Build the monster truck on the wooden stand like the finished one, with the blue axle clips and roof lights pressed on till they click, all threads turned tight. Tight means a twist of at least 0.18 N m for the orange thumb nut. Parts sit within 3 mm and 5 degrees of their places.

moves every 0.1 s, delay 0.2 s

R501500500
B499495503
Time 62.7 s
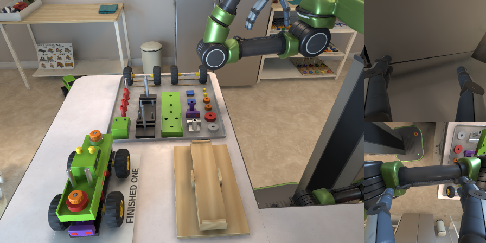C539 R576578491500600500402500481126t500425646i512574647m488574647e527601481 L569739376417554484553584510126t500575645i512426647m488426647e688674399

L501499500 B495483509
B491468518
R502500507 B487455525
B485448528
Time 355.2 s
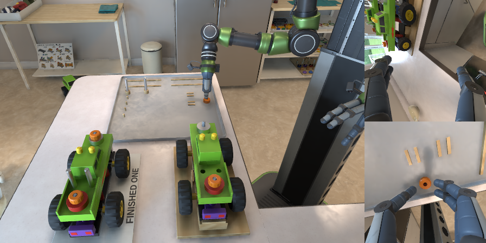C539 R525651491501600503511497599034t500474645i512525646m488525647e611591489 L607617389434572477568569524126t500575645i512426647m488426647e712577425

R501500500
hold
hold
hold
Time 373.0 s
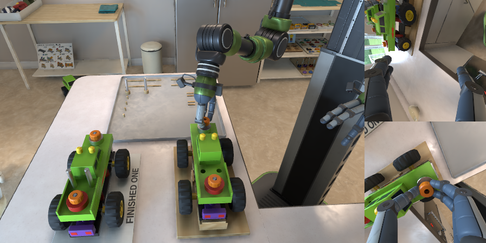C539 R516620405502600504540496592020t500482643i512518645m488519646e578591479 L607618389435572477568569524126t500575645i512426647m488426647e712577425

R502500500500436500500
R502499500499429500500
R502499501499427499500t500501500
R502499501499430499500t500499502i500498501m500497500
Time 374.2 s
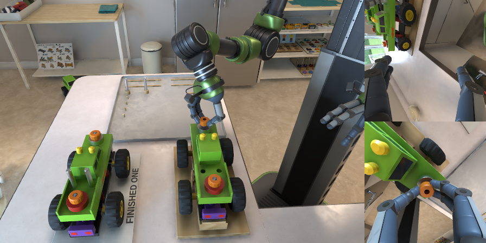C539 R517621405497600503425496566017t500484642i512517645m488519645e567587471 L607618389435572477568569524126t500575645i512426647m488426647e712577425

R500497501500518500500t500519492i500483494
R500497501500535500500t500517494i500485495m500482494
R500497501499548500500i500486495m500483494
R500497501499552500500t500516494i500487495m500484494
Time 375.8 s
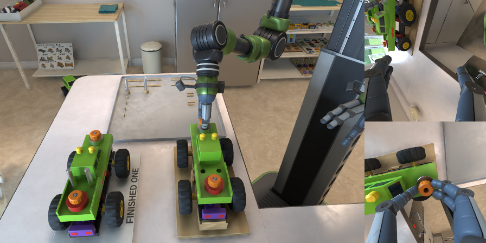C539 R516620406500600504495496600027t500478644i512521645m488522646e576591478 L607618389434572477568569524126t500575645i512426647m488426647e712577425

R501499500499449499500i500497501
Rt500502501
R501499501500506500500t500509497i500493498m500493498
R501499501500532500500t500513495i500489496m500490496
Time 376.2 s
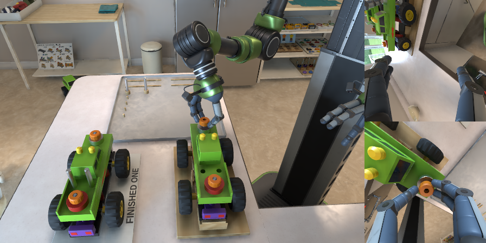C539 R516620405498600502429497570025t500478646i512521647m488521647e568588472 L607618389435572477568569524126t500575645i512426647m488426647e712577425

R501499501500548500500t500510496i500491497
R500499500500553500500t500510496i500491497m500491497
R500499501500554500500t500512496i500490497m500489497
R500499500500554501500t500513496i500489497
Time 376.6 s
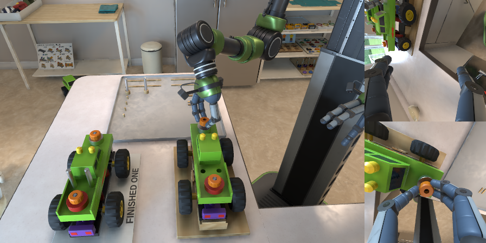C539 R516620405499600504465496593021t500481644i512518646m488519646e572590475 L607618389435572477568569524126t500575645i512426647m488426647e712577425

R500499500500554501500t500513495m500488496
R500499500499552501500t500510496i500492497m500491497
R500499500499540501500t500503499i500497499m500497499
Rt500499500i500501500m500501500
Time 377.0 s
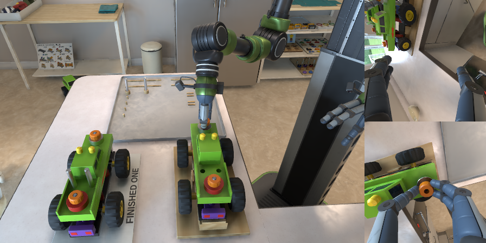C539 R516620406502600504521496598021t500481644i512518646m488519646e576591478 L607618389435572477568569524126t500575645i512426647m488426647e712577425

R501499500500488500500t500498500i500502500m500502500
R502499500500457500500t500496500i500503500m500503500
R502499500500436500500
R501499500499429500500i500502500
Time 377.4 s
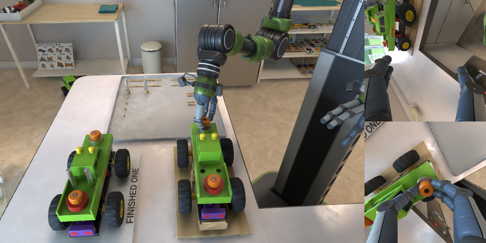C539 R516620406502600504535496594025t500479645i512521647m488521647e578591479 L607618389434572477568569524126t500575645i512426647m488426647e712577425

R501499500499427500500i500502500m500502500
R501499501499431500500t500502501i500497500m500496500
R502498501499449499500t500503501i500496500
R501498501499474499500t500501501i500499500m500499500
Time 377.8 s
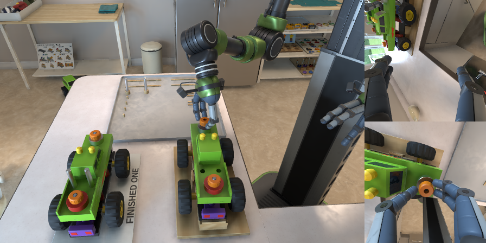C539 R517620405498600504453496588030t500476645i512523647m488524647e572589475 L607618389435572477568569524126t500575645i512426647m488426647e712577425

R501499500500506500500t500508497i500493498m500493498
R500500500500532500500t500518492i500486495m500484494
R500500500500547500500t500522489i500482493m500480492
R500499500500553500500t500514494i500489496m500485495
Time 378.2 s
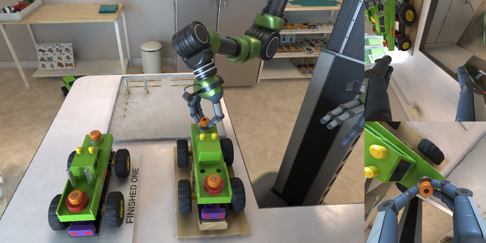C539 R517620405498600503432496574021t500481644i512518646m488521647e567588472 L607618389435572477568569524126t500575645i512426647m488426647e712577425

R500499500500554500500t500509497i500493498m500488497
R500499500499554501500t500512496i500490497m500486496
R500499500499553501500t500515494i500488496m500483494
R500499500499551501500t500512496i500490497m500487496
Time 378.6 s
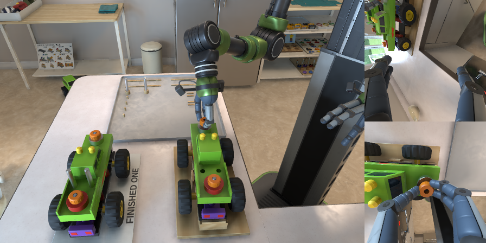C539 R516621405501600504497496600019t500482644i512517645m488520646e575591477 L607618389435572477568569524126t500575645i512426647m488426647e712577425

R500499500499539501500t500504499i500497499m500496499
R500499500499526501500t500499500i500501500m500501500
Rt500498500i500502500m500502500
R501499499500505500500t500497500i500503500m500503500
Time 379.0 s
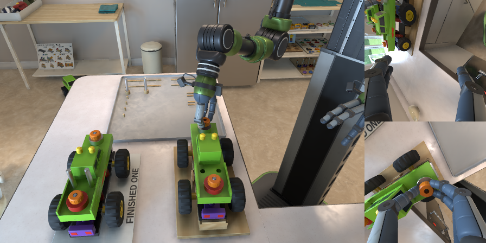C539 R516621406502600503543497590020t500482644i512517646m488521647e578591479 L607618389435572477568569524126t500575645i512426647m488426647e712577425

Rt500497500
Rt500499500
hold
R501499501500496500500
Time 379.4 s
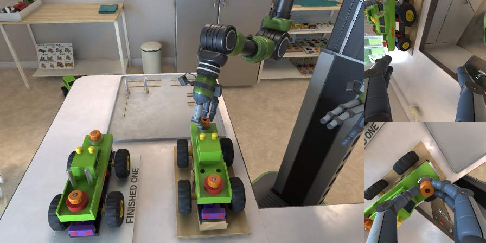C539 R516620405502600502549497587027t500479644i512521646m488524647e579591479 L607618389435572477568569524126t500575645i512426647m488426647e712577425

R503500501501475500500
R504501501501452500500i500500499
R503501501501435500500
R502500500499429500500
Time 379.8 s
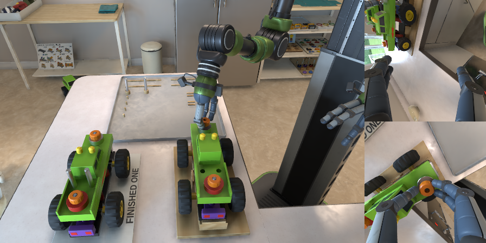C539 R516621405502600504535496594027t500479644i512521646m488524647e578591479 L607618389434572477568569524126t500575645i512426647m488426647e712577425

R501499500499427500500
R501499500499431499500t500501502i500502502m500495500
R501499500499449499500t500502500i500499500m500495499
Rt500516494i500487497m500484495
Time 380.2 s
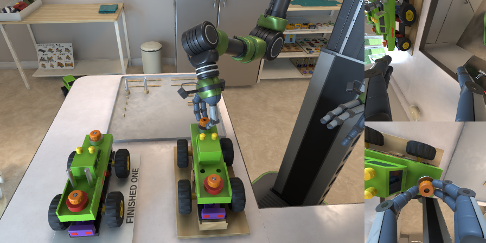C539 R517621405498600504453495588027t500479644i512522645m488524647e572590475 L607618389435572477568569524126t500575645i512426647m488426647e712577425

R501499501500507500500t500531483i500473489m500474488
R500499501500532500500t500527486i500477491m500476490
R500498500500548500500t500523489i500480493m500478492
R500498500500553500500t500517493i500485495m500483494
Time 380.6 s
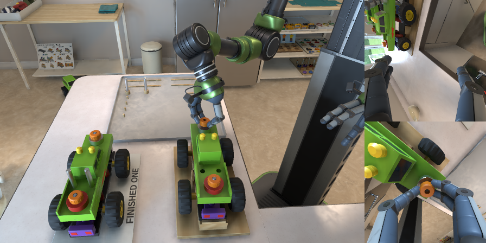C539 R517621405498600503433496574019t500483643i512519645m488519646e568588472 L607618389435572477568569524126t500575645i512426647m488426647e712577425

R500498501500554501500t500519491i500483494m500482493
R500499501499554501500t500521490i500482493m500481492
R500499501499554501500
R500498501499552501500t500516494i500486496m500486495
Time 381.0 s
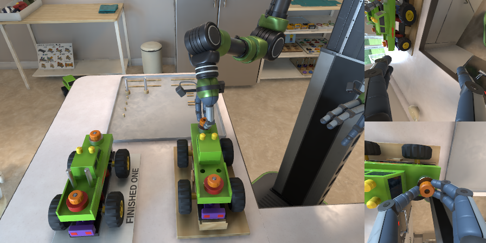C539 R516621405500600505488495599019t500483643i512519646m488519646e574590476 L607618389435572477568569524126t500575645i512426647m488426647e712577425

R501498500499540501500t500505498i500495499m500495499
R501498500t500499500i500501500m500501500
R501499500500488501500t500498500i500502500m500502500
R502499500500457500500t500498500i500503500m500503500
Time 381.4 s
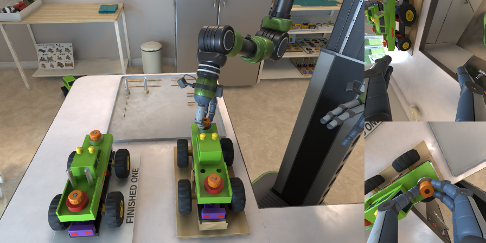C539 R516621405502600504543496590021t500482644i512520646m488520646e578591479 L607618389435572477568569524126t500575645i512426647m488426647e712577425

R502499500500437500500
R502499500500429500500
R502499501499428500500i500500499
R501499501499431499500t500500501i500497500m500497500
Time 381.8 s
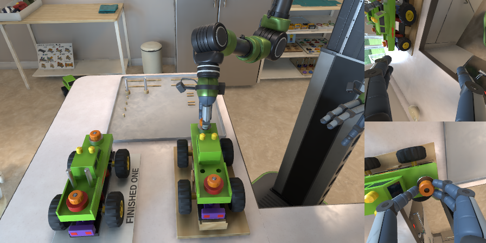C539 R517621405500600505495495600026t500479644i512523646m488522646e576591478 L607618389434572477568569524126t500575645i512426647m488426647e712577425

R501499501499449499500t500501500m500496499
Rt500515494i500486496m500486495
R501499500500506500500t500529484i500476490m500474489
R500499500500532500500t500532481i500473487m500471486
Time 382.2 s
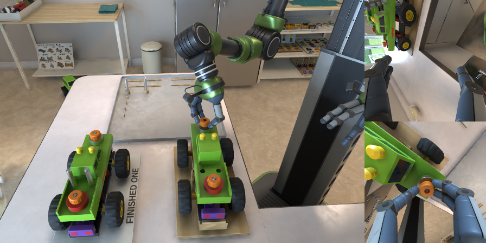C539 R517621405497600503429496570024t500480644i512521646m488521646e568588472 L607618389435572477568569524126t500575645i512426647m488426647e712577425

R500499500500548500500t500526487i500479491m500475490
R500498500500553500500t500519492i500484494m500480493
R500498500500554501500
R500498500499554501500t500523489i500481493m500478491
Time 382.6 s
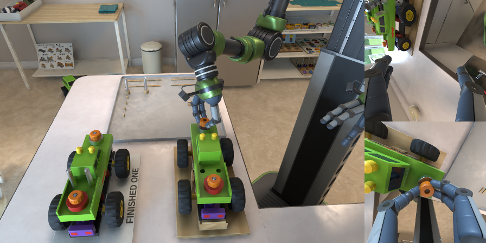C539 R517621405499600504465496594019t500483642i512518645m488520646e572590475 L607618389435572477568569524126t500575645i512426647m488426647e712577425

R500499500499554501500t500526487i500479491m500475489
R500499501499551501500t500521490i500483493m500480492
R500498500500539501500t500507497i500494498m500493498
Rt500499500i500501500m500501500
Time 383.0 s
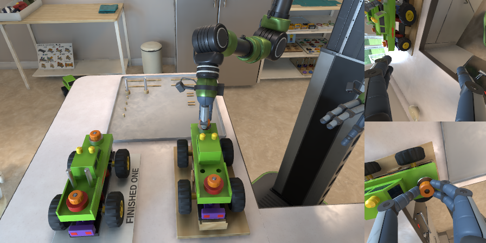C539 R516622405502600504528496596019t500483643i512518645m488520646e578591479 L607618389435572477568569524126t500575645i512426647m488426647e712577425

R502498500500488501500t500498500i500502500m500502500
R502499500500457500500t500498500i500502500m500502500
R503499501500436500500
R502499500499429500500
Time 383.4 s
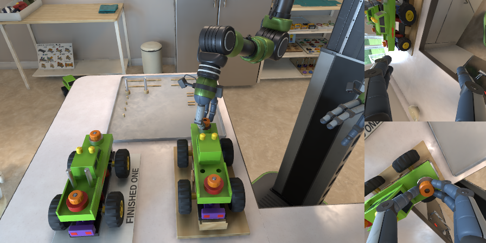C539 R516621405501600504535496594024t500480643i512521646m488522646e579591479 L607618389435572477568569524126t500575645i512426647m488426647e712577425

R502499501499427499500
R501499501499431499500t500499503i500502501m500497501
R501499501499449499500t500497503m500496501
R501499500499471499500t500512496i500488497m500488496
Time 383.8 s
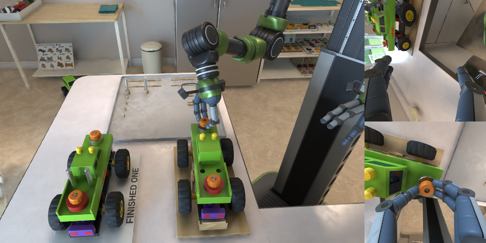C539 R517621405498600504453495588025t500480643i512522646m488523646e572590475 L607618389434572477568569524126t500575645i512426647m488426647e712577425

Rt500530484i500473489m500475489
R501499500500497500500t500535479i500469486m500470485
Rt500527485i500476490m500474489
Rt500523489i500479492m500477491
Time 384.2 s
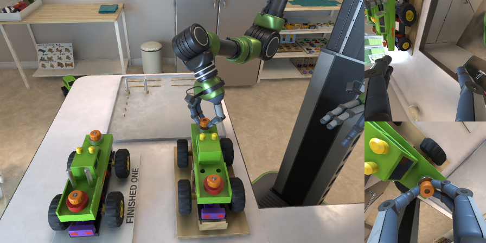C539 R517622405498600502425497566018t500484643i512519645m488519646e567588471 L607618389435572477568569524126t500575645i512426647m488426647e712577425

Rt500517492i500483494m500482493
R501498500500503500500t500517493
R500498501500518500500t500519492i500482494m500481493
R500497501500535500500m500480492
R499497501500548501500t500517493i500484495m500483494
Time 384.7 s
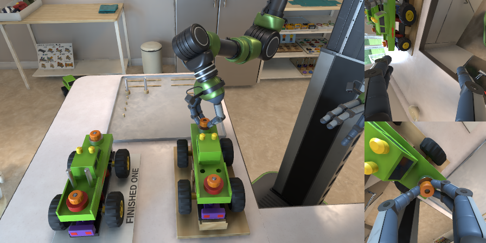C539 R517621405498600503425496566018t500484643i512519645m488519646e567588471 L607618389435572477568569524126t500575645i512426647m488426647e712577425

R500497501500553501500t500512496i500490497m500488496
R500498501500554501500t500511496m500489496
R500498501499553501500
R500498501499553501500
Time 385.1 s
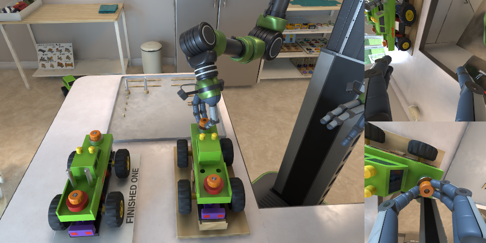C539 R517621405499600504465495594019t500483644i512518646m488519646e572590475 L607618388435572477568569524126t500575645i512426647m488426647e712577425

R500498501499551501500t500509497i500492497m500492497
R500498501500539501500t500503499i500497499m500497499
Rt500499500i500501500m500501500
R502498500500488500500t500498500i500502500m500502500
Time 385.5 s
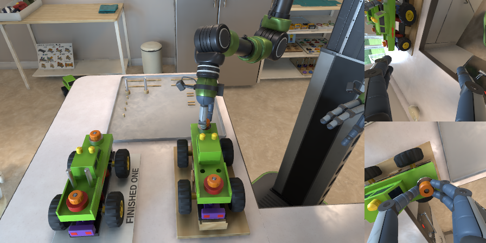C539 R516621405501600504529496596019t500482644i512518646m488519646e578591479 L607618389435572477568569524126t500575645i512426647m488426647e712577425

R502499501500457500500t500497500i500503500m500503500
R502499501500436499500t500497500i500503500m500503500
R502499500500429500500
R502499500500427499500
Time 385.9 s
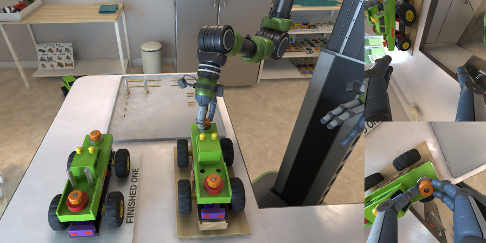C539 R516621406501600504527496596025t500480644i512521646m488521647e578591479 L607618389434572477568569524126t500575645i512426647m488426647e712577425

R502499501499431499500t500501501i500496500m500496500
R501499501499449499500t500502500i500496499m500496499
Rt500517494i500485495m500485495
R501499500500506500500t500503499i500497499m500496499
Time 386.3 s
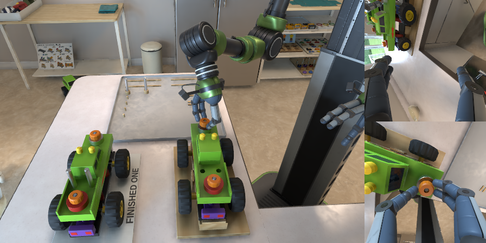C539 R517621406497600504444495583028t500478644i512522646m488523647e570589474 L607618389435572477568569524126t500575645i512426647m488426647e712577425

R500499500500532500500t500514495i500488496m500487496
R500499500500547500500t500525487i500479491m500478491
R500499500500553500500t500528485i500476490m500475489
R500499500500554500500t500527486i500478491m500476490
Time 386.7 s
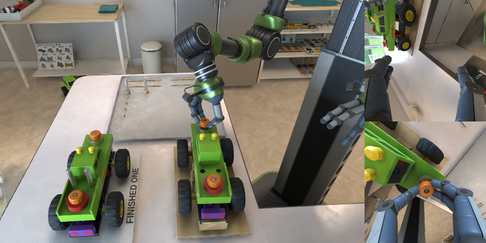C539 R517621406498600503438496578021t500481644i512519646m488519646e569588473 L607618389435572477568569524126t500575645i512426647m488426647e712577425

R500498501499554501500t500525488i500480492m500477490
R500498501499554501500t500524489m500477491
R501498501499551501500t500518493i500485495m500483494
R501498500499539501500t500506498i500495499m500494499
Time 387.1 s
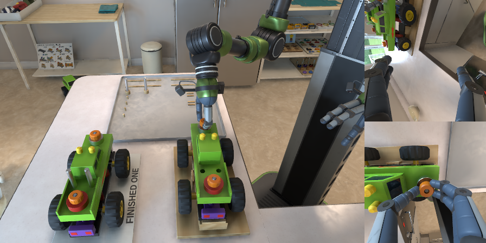C539 R516621405501600505497495600019t500482643i512517645m488519646e575591477 L607618389435572477568569524126t500575645i512426647m488426647e712577425

Rt500499500i500501500m500501500
R501499500500488501500t500498500i500502500m500502500
R502499500501457500500t500498499i500502499m500502499
R503499500500436500500
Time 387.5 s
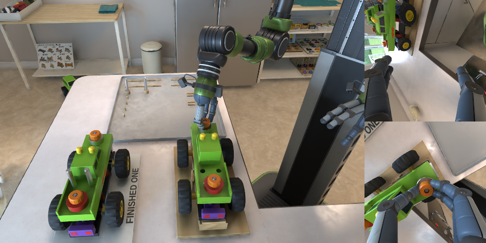C539 R516621406502600503544496589023t500480644i512519646m488521647e579591479 L607618389435572477568569524126t500575645i512426647m488426647e712577425

R502499500499429500500
R502499501499428499500t500501500m500501500
R501499501499431499500t500499503i500499501m500498501
R501498500499449499500i500498502m500497501
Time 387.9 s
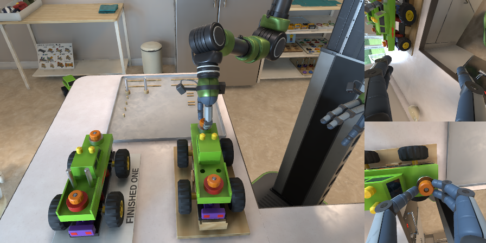C539 R517621406499600505484495599026t500479643i512521645m488522646e574590477 L607618389434572477568569524126t500575645i512426647m488426647e712577425

R501499500t500501502i500502501
R501499500500506500500t500514494i500490496m500490496
R500499500501532500500t500528485i500478490m500478490
R500499500500548500500t500527484i500477490m500476489
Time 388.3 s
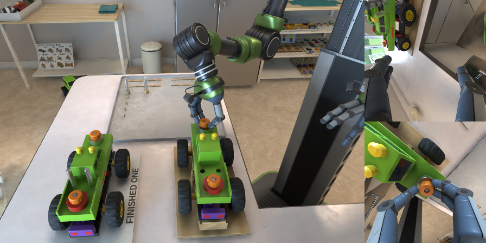C539 R517621405498600502427497568026t500478646i512521647m488521647e568588472 L607618389435572477568569524126t500575645i512426647m488426647e712577425

R500498500500553501500t500522489i500480493m500479492
R500498501499554501500t500519492i500482494m500480493
R500498501499554501500t500521490i500480493m500478492
R500498501499554501500m500479492
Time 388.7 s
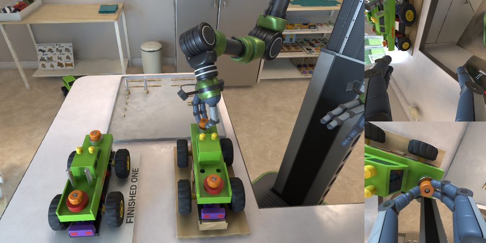C539 R517622405499600504465496594018t500484643i512519645m488519646e572590475 L607618389435572477568569524126t500575645i512426647m488426647e712577425

R500498501499551501500t500516493i500486495m500485494
R500498500499539501500t500506498i500495499m500495499
R500498500499525501500t500499500i500501500m500501500
R500498500500512501500t500498500i500502500m500502500
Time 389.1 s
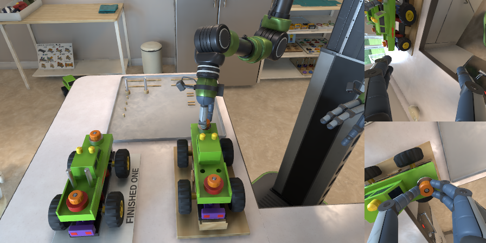C539 R516622405501600504528496596018t500483643i512518646m488518646e578591479 L607618389435572477568569524126t500575645i512426647m488426647e712577425

Rt500497500i500503500m500503500
hold
hold
Ri500501499m500501499
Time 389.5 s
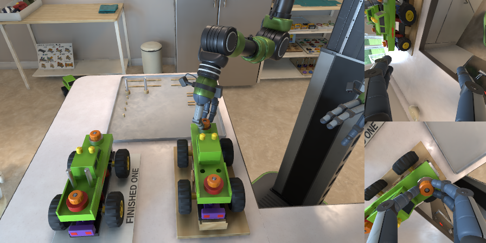C539 R516621405502600503549496587024t500480644i512521646m488522647e579592479 L607618389435572477568569524126t500575645i512426647m488426647e712577425

R502499501500496500500m500500499
R503500502500476499500
R503501502500453499500
R502501501500435499500m500501500
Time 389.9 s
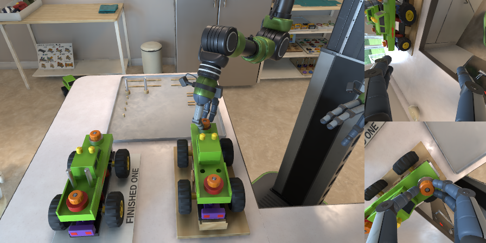C539 R516621405501600503548496588027t500479644i512523646m488523646e579592479 L607618389435572477568569524126t500575645i512426647m488426647e712577425

R502500500499429499500t500499500
R501499500499427499500
R501499501499431499500t500500502i500499501m500498501
R501498500499449499500t500501502i500498501m500497501
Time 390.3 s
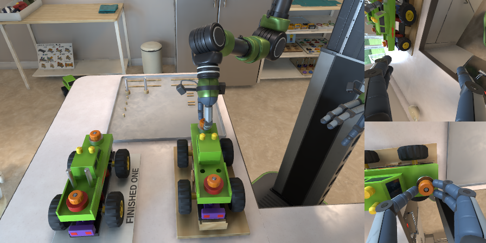C539 R517622406500600505484495599027t500479644i512523645m488523646e574590477 L607618389434572477568569524126t500575645i512426647m488426647e712577425

R501499501499474499500t500502501i500497501m500496501
R501499501500507500500t500500501i500501500m500499500
R501499501500532500500t500507497i500495498m500494498
R500499500500547500500t500515494i500489497m500489496
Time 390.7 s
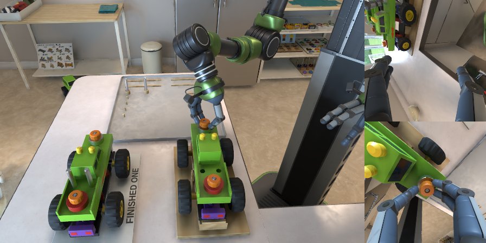C539 R517622405498600503427497568026t500479645i512522646m488521647e568588472 L607618388435572477568569524126t500575645i512426647m488426647e712577425

R500499500500552500500t500509496i500493498m500493497
R500499500500554501500t500511496i500492498m500490497
R500499500500554501500t500513495i500491497m500488496
R500498501500554501500t500516493i500488496m500486495
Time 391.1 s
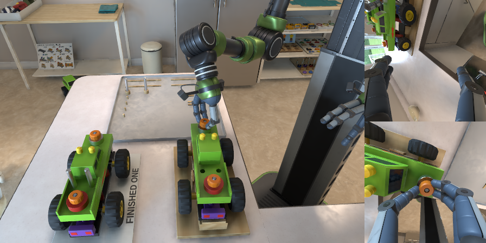C539 R517622405500600504465496594021t500482644i512519646m488520646e572590475 L607618389435572477568569524126t500575645i512426647m488426647e712577425

R500498501499551501500t500513495i500490497m500489496
R500498501499540501500t500504499i500497499m500496499
Rt500499500i500501500m500501500
R502498501500488501500t500498500i500503500m500503500
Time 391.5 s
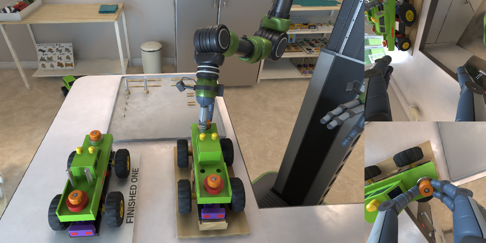C539 R517622405502600504528496596020t500482644i512519645m488519646e578591479 L607618389435572477568569524126t500575645i512426647m488426647e712577425

R502499500500457500500t500497500i500504500m500503500
R502499500500436500500
R502499500499429500500i500501500
R502499501499427500500t500498500m500501500
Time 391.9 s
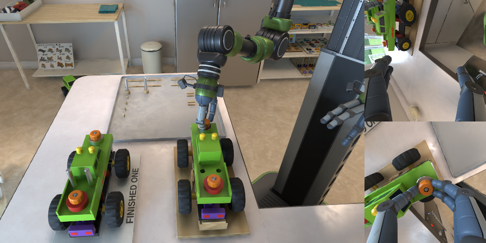C539 R517622406502600504527496596026t500479645i512522646m488522646e578591479 L607618389434572477568569524126t500575645i512426647m488426647e712577425

R501499501499430500500t500502501i500498501m500497500
R501499500499449499500i500497501m500496500
Ri500496501
R501499501500507499500t500503499i500498499
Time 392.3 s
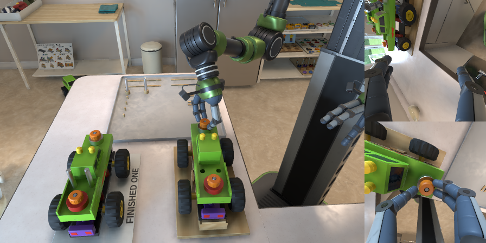C539 R517622406498600503444496583029t500477645i512523646m488523646e570589474 L607618389435572477568569524126t500575645i512426647m488426647e712577425

R500499501500532500500t500511495i500491496m500492497
R500499500500547500500t500518491i500485494m500485494
R500499500500553500500t500515494i500488496m500488496
R500498500500554501500t500517493i500485495m500486495
